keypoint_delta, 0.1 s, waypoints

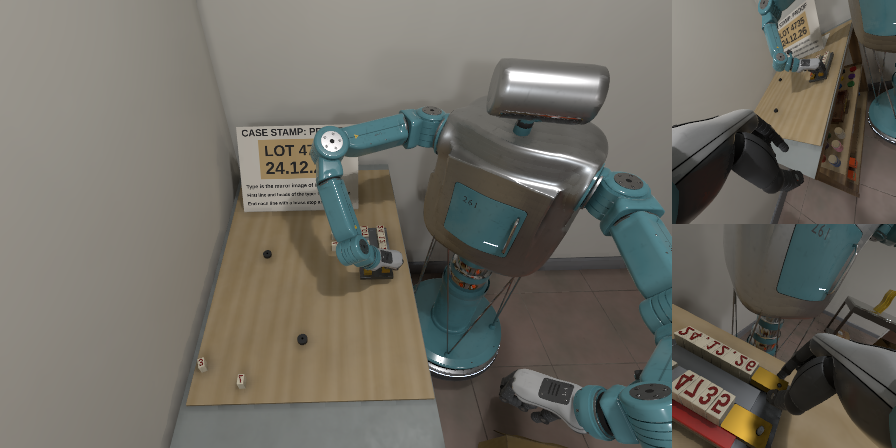R 140 878 668, 1 94 34, 100 -2 1, 10, tips 17 28 124, 16 62 126, 7 45 63. L 308 664 203, 3 100 1, 80 -2 -60, 21, tips 15 -22 125, 15 -72 126, 7 -43 74. Base. Camera 925, -1 72 70, 100 1 0

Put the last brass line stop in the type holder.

R502500501509500499489501499t502515495i502484495m500500500 L500500500504500497496500502t500500500i500500500m500499499 B500500500
